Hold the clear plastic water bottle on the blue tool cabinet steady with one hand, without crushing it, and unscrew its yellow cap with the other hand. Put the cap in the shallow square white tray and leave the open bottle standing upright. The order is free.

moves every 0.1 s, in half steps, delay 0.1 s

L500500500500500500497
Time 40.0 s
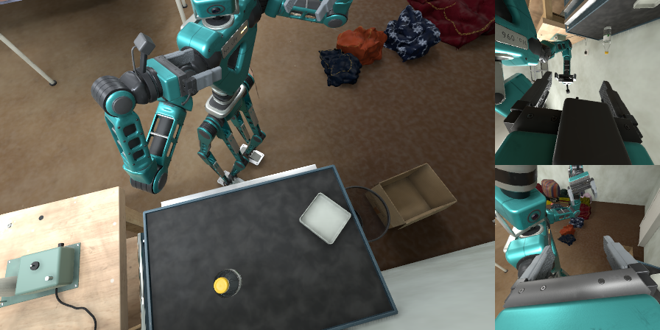C566 R470600361570529565570490429094e419656312 L530603405441539429570480431094e576649471

R498506486500504500500 L499500496499502496500
R495518461500510502500 L495502491495504489496
R491530434501518504500 L494502485492504483500
R488538412501524504500 L493504481491506479497
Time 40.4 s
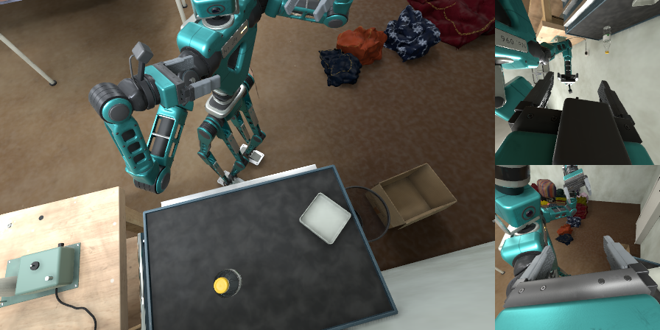C566 R469603355573529561566491425094e420658312 L529603404442541430567475430087e576648470

R486542399501528504500e504540519 L489506476490510472500
R486546397501528506500e478534525 L488504472488512468497
R484546395499528506500e457528533 L488504470488512466500
R484546395499528504500e449522535 L488506470487514464497
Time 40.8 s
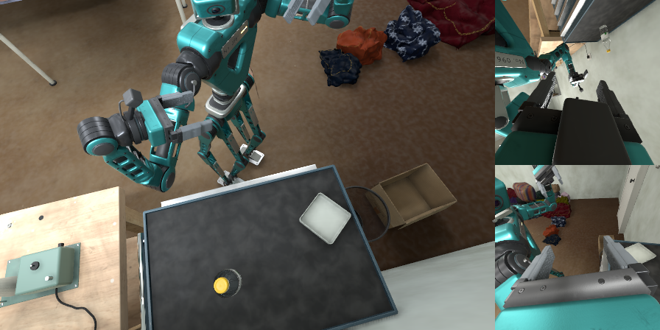C566 R466612333583531546550494413094e420668317 L527604398446547430554455428081e576645465

R484546395502528502500e447516535 L488506470487516464500
R484546393502528502500e445508535 L488506470489516464497
R484546393500526502500e447498533 L488504470489516464500
R484544395500526502500e447488531 L486504470489518464497
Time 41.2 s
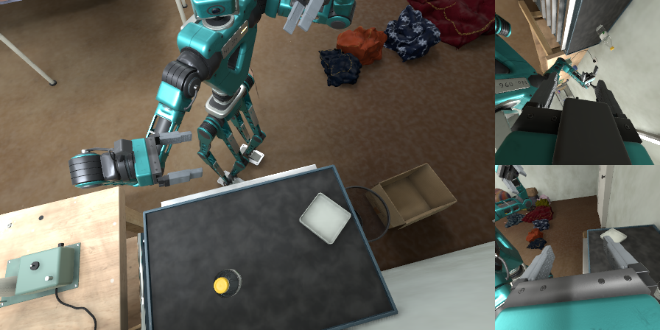C566 R462623309590532528531497405094e408672325 L524606392452555432529437428075e576640457

R482544395502526502500e461488521 L486506470491518464500
R482544393502524500500e481492507 L488506470490518466496
R484546393500524500500 L490506470490520466500
R484546393500524500500 L488506470493520465497
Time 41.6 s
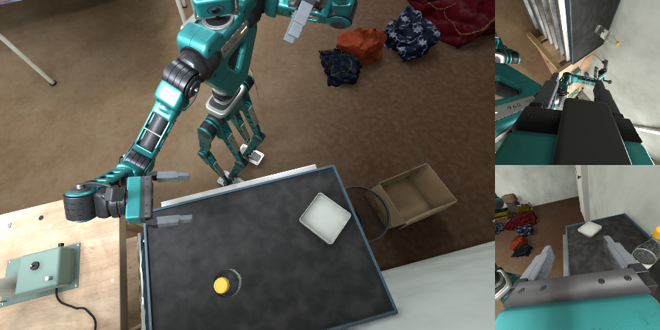C566 R458633286594532512514498401094e400670329 L521607385458562434500427432068e574635450

R484544395500522500500 L488506470493520465500
R486546395500520500500 L488506470492522467497
R492552398500518500500 L490506472494520469500
R499558401500518498500 L489506474496518471497
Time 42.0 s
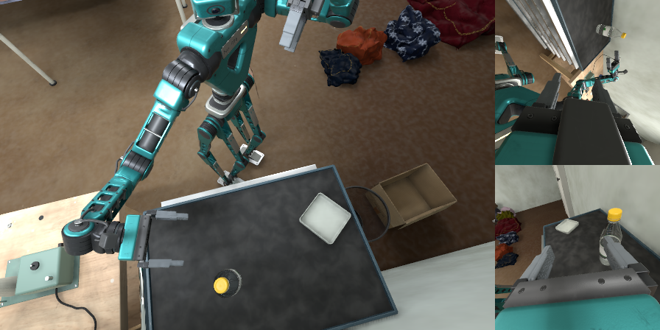C566 R454643263595531498498499400094e401667326 L519608378465569437469428438062e572630444

R510564415500514498500 L491504477495518475500
R522570430500510500500 L493506481497516479497
R529562451 L496504487498512484500
R528544474 L495502489498508488500
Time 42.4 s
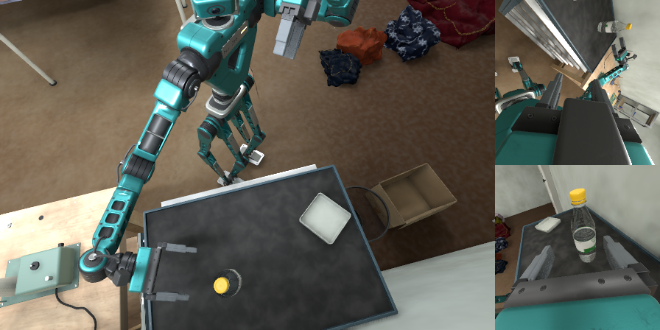C566 R457658246595531491490501400094e404663322 L517610373470573439449434445056e569625440

R520526489 L497502494499504494500
L498500498500502498500
hold
hold
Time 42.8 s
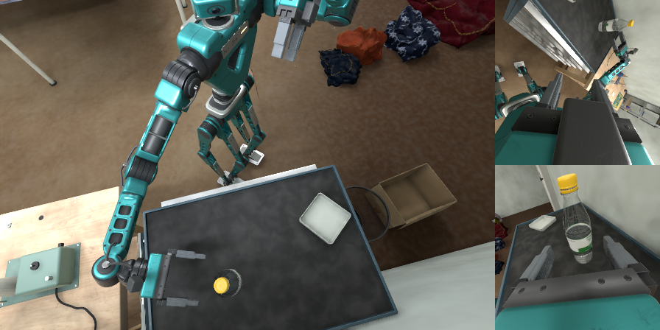C566 R461663244595531490490500401094e407664321 L516610372472574439444436448056e568624439

R502502498
R519506496
R539512495500500500496
R558518492
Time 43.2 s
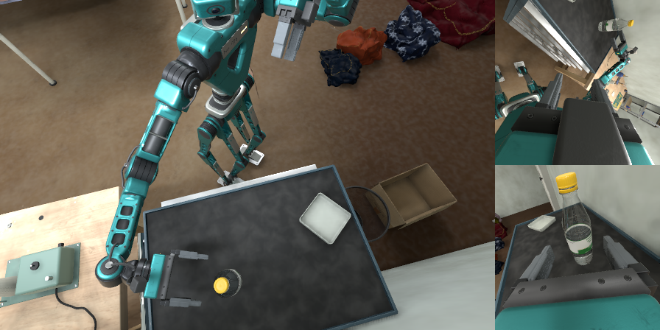C566 R463664243595531490490500401094e407664320 L516610372472574439444436448056e568624438

R568522491500500500496
R568520491
R560518490500500500496
R545516492
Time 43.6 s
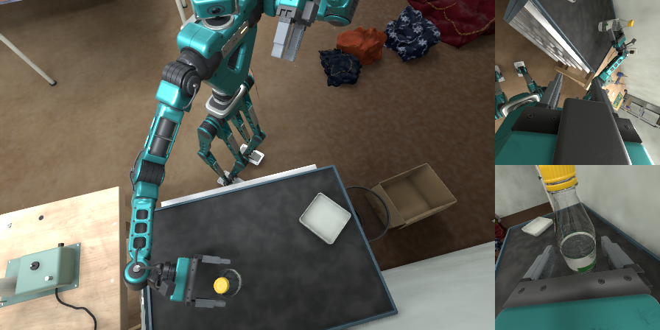C566 R478668241595531490490500401083e412665318 L516610372472574439444436447056e568624439

R533512496500502500496
R516506498
R504502499500500500496
hold
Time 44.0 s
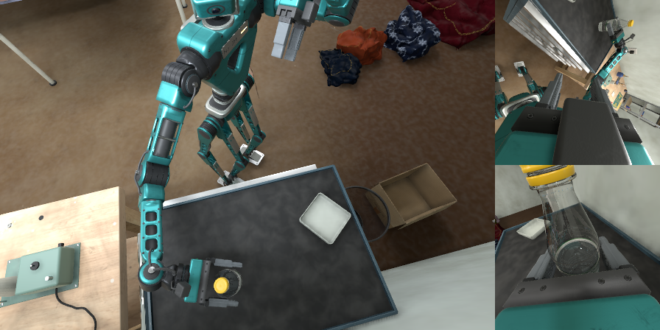C566 R484671240595531490489500401075e416666317 L516610372472574439444436448056e568624439

R500498500500500500496
hold
R500500500500500500496
hold
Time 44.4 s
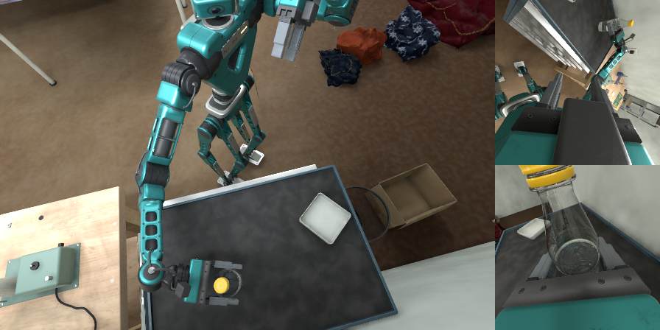C566 R484671240595531490489500401068e416666317 L516610372471574439444436448056e568624439

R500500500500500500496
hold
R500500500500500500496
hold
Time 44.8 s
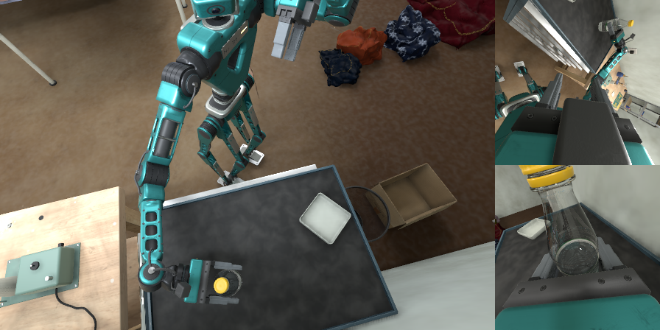C566 R484671240595531490490500401066e416666317 L516610372471574439444436448056e568624439

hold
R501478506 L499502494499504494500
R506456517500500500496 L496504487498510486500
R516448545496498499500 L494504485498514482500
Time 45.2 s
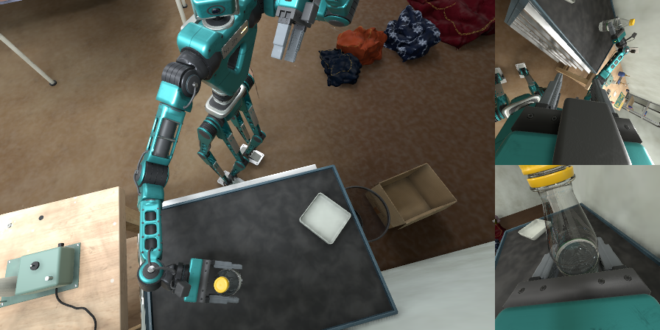C566 R484668241594531490489500401066e416666317 L516610371473575440441437449056e568624438

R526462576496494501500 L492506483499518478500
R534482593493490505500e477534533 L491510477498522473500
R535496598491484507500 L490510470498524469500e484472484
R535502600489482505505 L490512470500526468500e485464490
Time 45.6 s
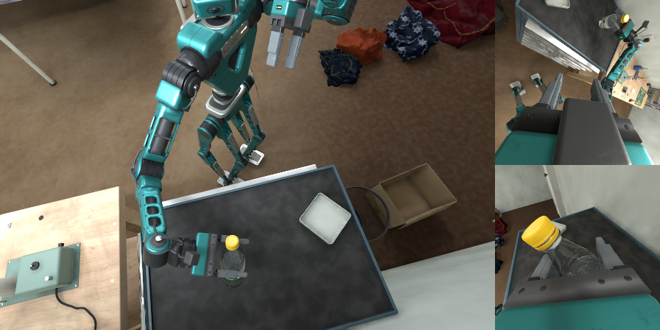C566 R491661258594533493495495400069e410670322 L514612366478579443423450460056e565621435

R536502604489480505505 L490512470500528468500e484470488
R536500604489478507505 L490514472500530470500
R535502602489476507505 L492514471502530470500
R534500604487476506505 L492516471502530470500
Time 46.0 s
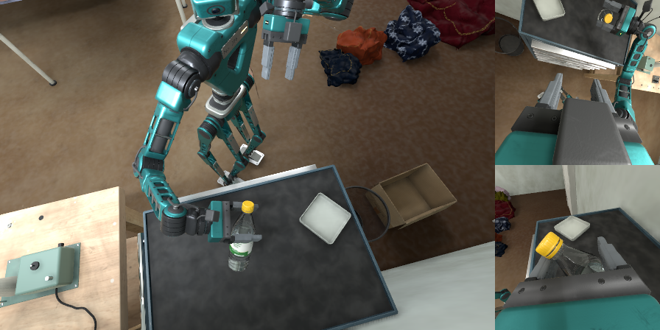C566 R499661281592538505510487401074e407675328 L512615360486584447406471480056e561614431

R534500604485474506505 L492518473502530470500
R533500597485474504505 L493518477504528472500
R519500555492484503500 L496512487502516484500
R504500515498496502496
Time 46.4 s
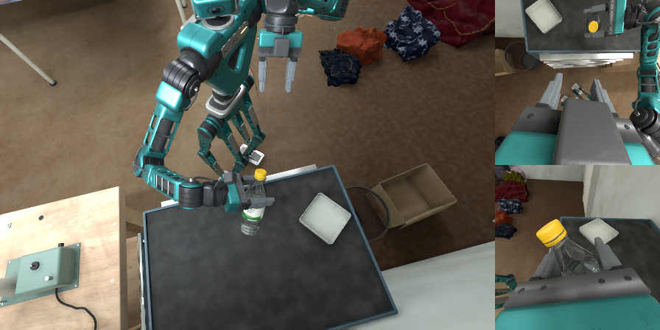C566 R506662303589542517529478407064e406676330 L510619354493587452400492500056e556611426

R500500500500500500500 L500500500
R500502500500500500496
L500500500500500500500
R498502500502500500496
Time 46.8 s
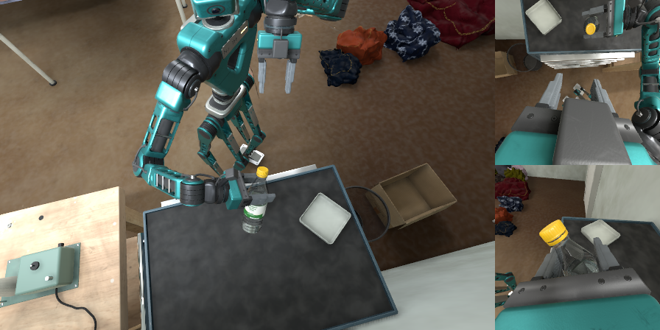C566 R506662303589543517529476407059e406676330 L510619354493587452400493500056e556611426

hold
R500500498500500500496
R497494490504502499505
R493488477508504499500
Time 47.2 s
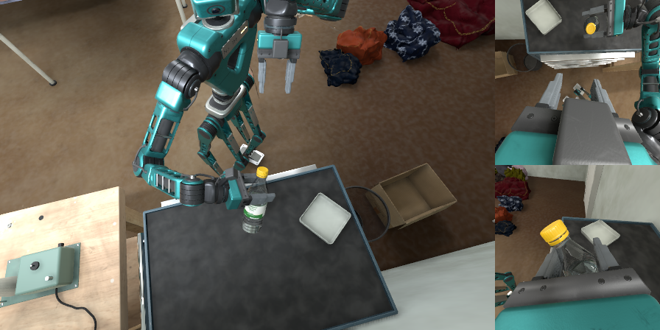C566 R506661303589542517529475408058e406676330 L510619354493587452400493501056e556611426

R489484464512506498505
R486480454517506496500
R485482447519506496505
R486486444519508496500
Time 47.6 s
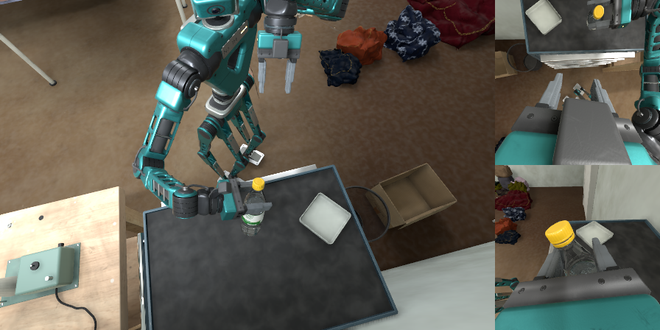C566 R503657294591538518525485404054e407675328 L510619354493587452400493501056e556611426

R485492446517508496505
R487498446515506496500
R490502454513506496505
R490506466510504497500
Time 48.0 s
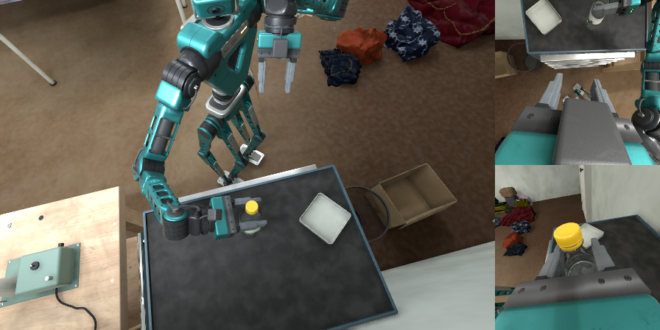C566 R500655283593532518520497402051e409672324 L510619354493587452400493501056e556611426

R495508481504502499505
R501508492500502500500
hold
hold
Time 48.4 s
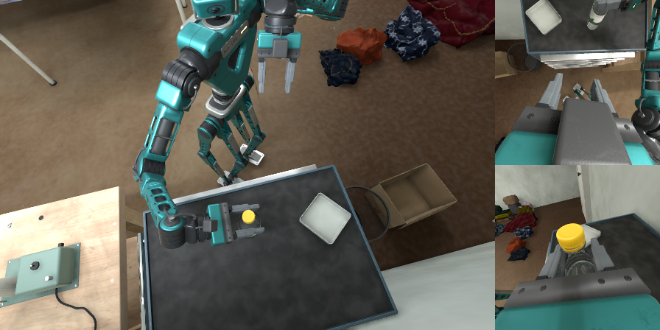C566 R499655280594530518519501402050e410671323 L510619354493587452400493501056e556611426

R500502498500500500500
hold
hold
hold
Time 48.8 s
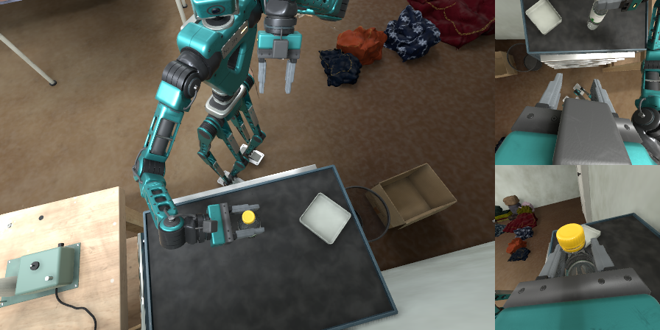C566 R499655280594530518519501402050e410671323 L510619354493587452400493501056e556611426

R500500500500500500500
hold
hold
hold
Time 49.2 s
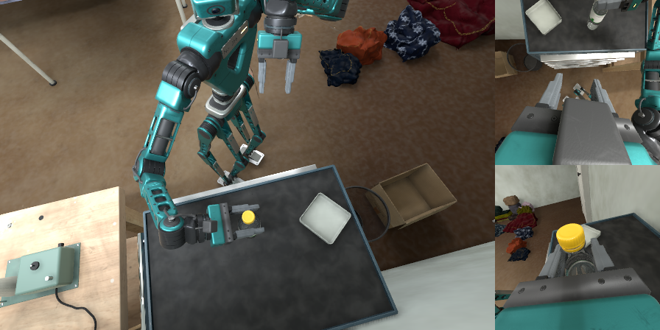C566 R499654280594530518519501402050e410671323 L510619354493587452400493501056e556611426

hold
R500500500500500500540
R500500500500500500540
R500500500500500500540
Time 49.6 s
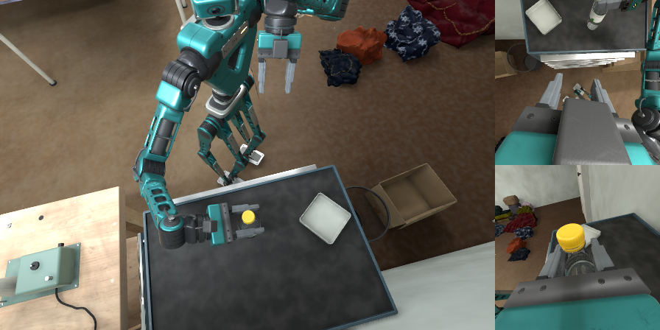C566 R499655280594530518519501402052e410671323 L510619354493587452400493501056e556611426

R500500500500500500537
hold
hold
hold
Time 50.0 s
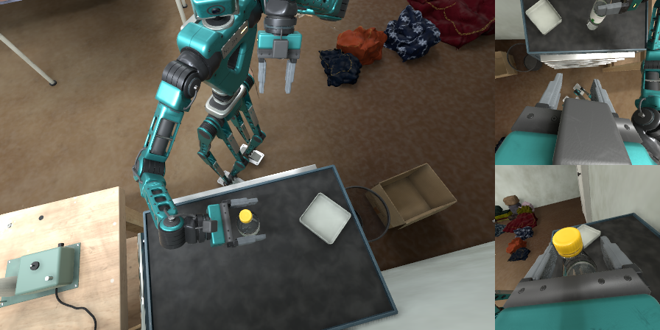C566 R499655280594530518519501402088e410671323 L510619354493587452400493501056e556611426

hold
hold
hold
R500522500498500502500
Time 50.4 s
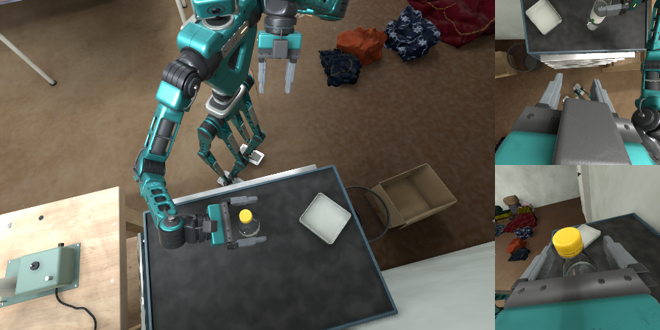C566 R499655280594530518519501402094e410671323 L510619354493587452400493501056e556611426

R498544500
R496556501
R494558501
R494548501
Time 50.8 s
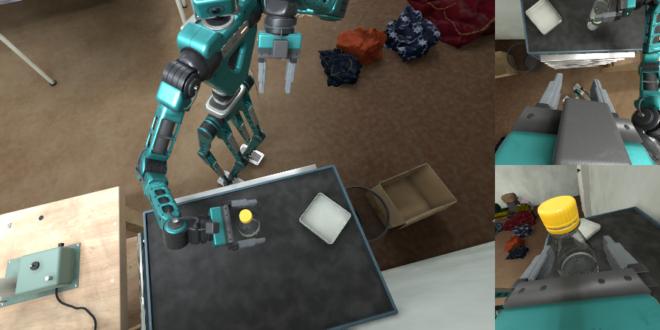C566 R498664280593531518519500402094e409675326 L510619354493587452400493501056e556611426

R496534501
R498520502
hold
hold
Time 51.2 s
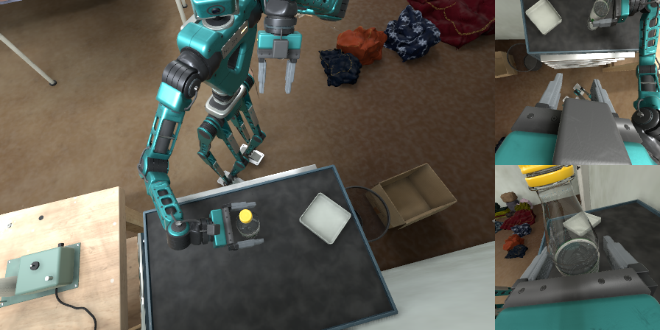C566 R497671280593531518519500402094e409678329 L510619354493587452400493501056e556611426

R500498500500500500496
hold
R500500500500500500496
R500500500500500500496
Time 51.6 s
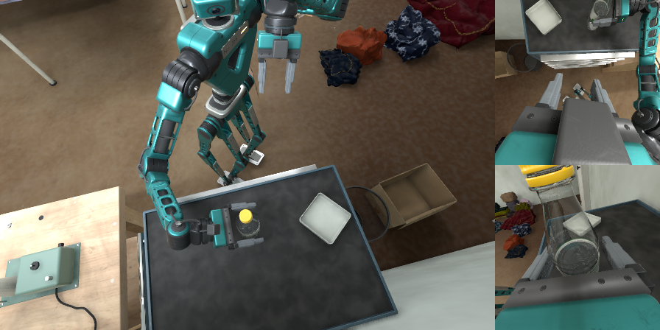C566 R497671280593531518519500402088e409678329 L510619354493587452400493501056e556611426

R500500500500500500496
R500500500500500500496
R500500500500500500496
R500500500500500500496
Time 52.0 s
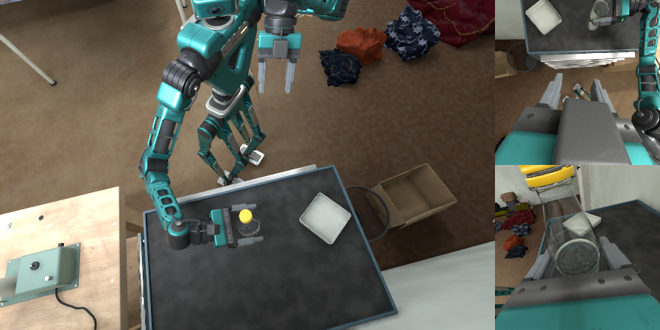C566 R497671280593531518519500402080e409678329 L510619354493587452400493501056e556611426

R500500500500500500496
R500500500500500500496
R500500500500500500496
R500500500500500500496
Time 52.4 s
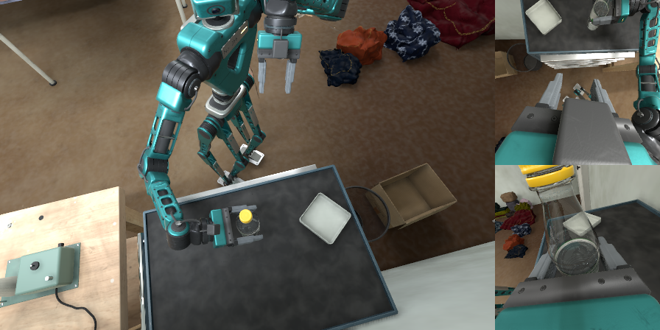C566 R497671280593531518519500402072e409678329 L510619354493587452400493501056e556611426

R500500500500500500496
R500500500500500500496
R500500500500500500496
R500500500500500500496
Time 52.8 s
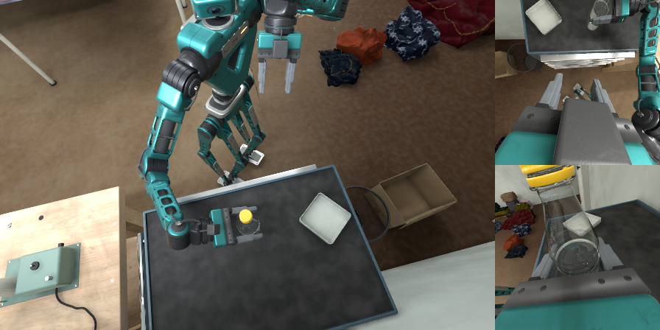C566 R497671280593531518519500402066e409678329 L510619354493587452400493501056e556611426

hold
R500500500500500500496
hold
R500500500500500500505
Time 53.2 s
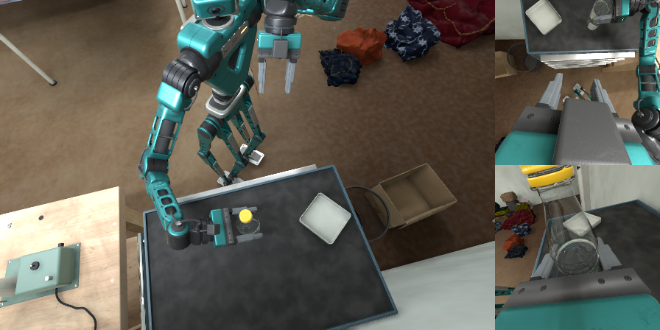C566 R497671280593531518519500402064e409678329 L510619354493587452400493501056e556611426

hold
hold
R500486502 L500502498500502498500
R503470506 L501506496501506494500e499488504
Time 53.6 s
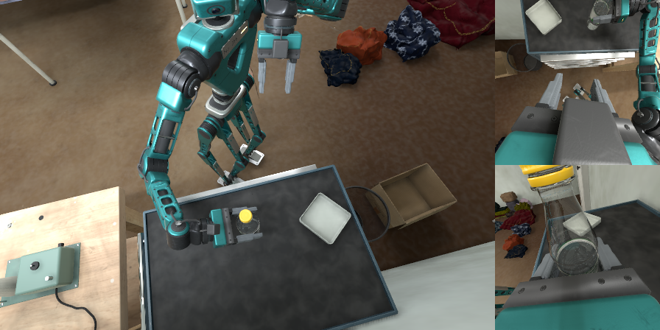C566 R497670280593531518519500402063e409678329 L510619354493587452400493501056e556611426

R509456521496498499500 L499506496501508492500
R514454542494496501500 L499506496501508492500e497484506
R522468564490492503500 L499508494501510492500
R526484576486488502500 L501508494503510490500
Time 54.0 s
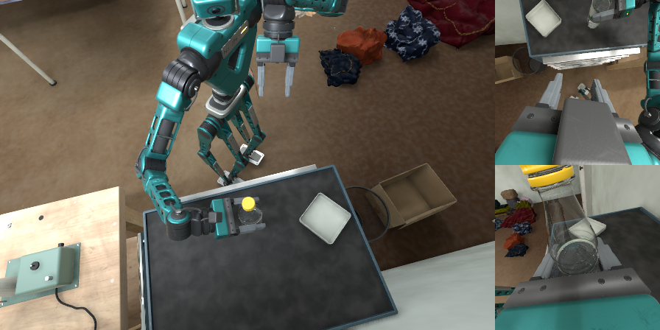C566 R500662287593532519521497402063e408676328 L510621352496588453400499507056e555608427

R529496583483486504500 L501510494503510490500
R529500585483482504500 L499510492501512490500
R529500585481480504500 L499510492501512490500
R527502584479480503500 L499510492503512490500
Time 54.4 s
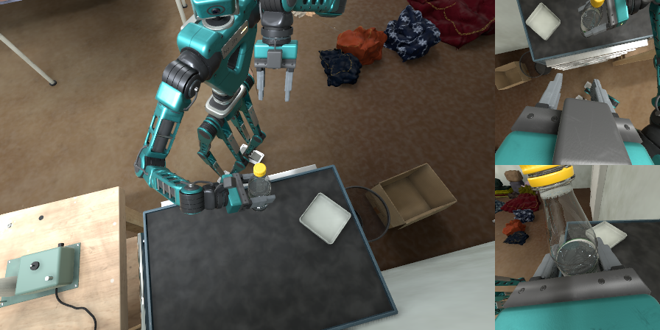C566 R507661306589538525533486407063e407677330 L510623351498589455401506516056e554608425

R527502584479480503500 L499510494503510490500
R527502584479478503500 L499508496501510490500
R525500580479476503500 L501506496501508492500
R523500572482478502500 L501506496503506494500
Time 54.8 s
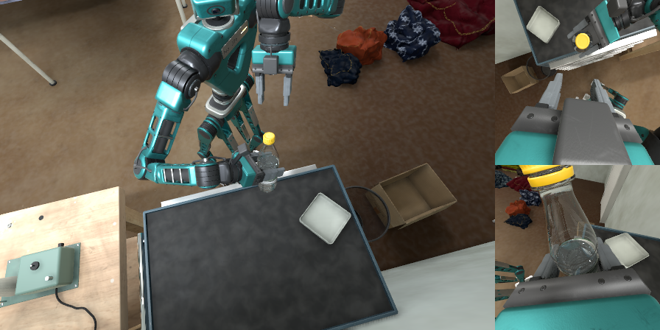C566 R513662325583545533548472417063e407675328 L510625349501590457404513524056e552607424

R517500555486482500500 L501506496503506496500
R513498538490488501500 L499504496501506496500
R507498519494494501500
hold
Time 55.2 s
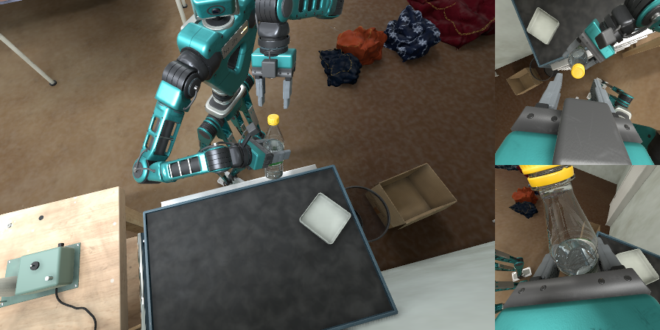C566 R517662336578549538558465426063e410672323 L510626348502591458405516528056e551607423

hold
hold
L501512496
L501526490
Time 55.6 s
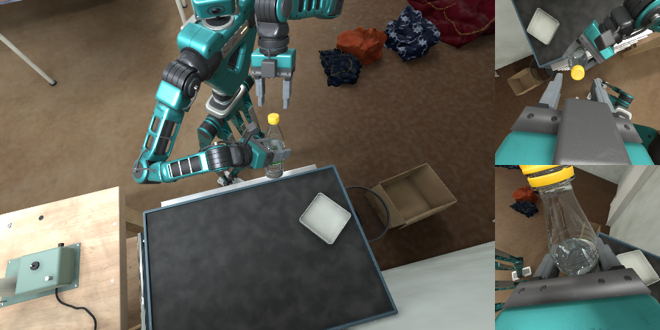C566 R517662336578549538558465427063e410671323 L510626348502591458405516528056e551607423

L500534484
L500534482500500500493
L500530486
L499522492
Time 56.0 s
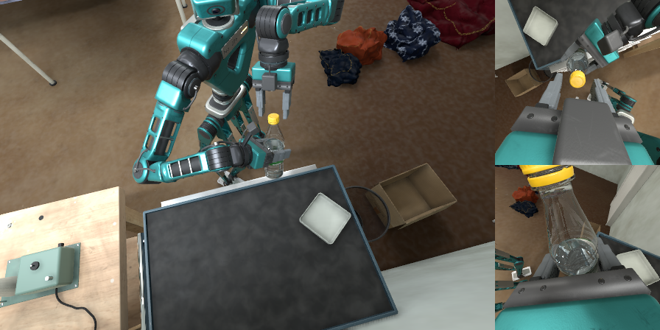C566 R517662336578549538558465426063e410671323 L510633345502591458405515528054e551610422

L501510496500500500497
L500502498
hold
L500500500500500500493
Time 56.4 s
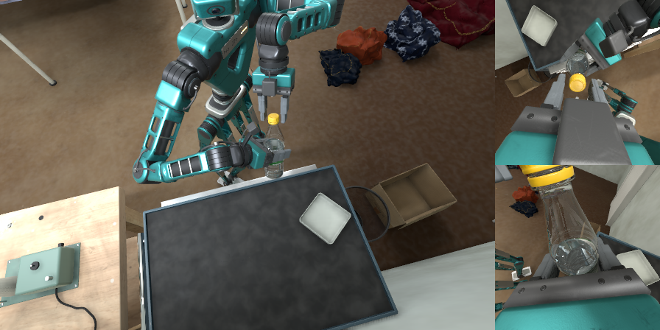C566 R517662336578549538558465426063e410671323 L510636344502591458405515528046e551612421

L500500502
L500500502500500500493
hold
L500500500500500500493
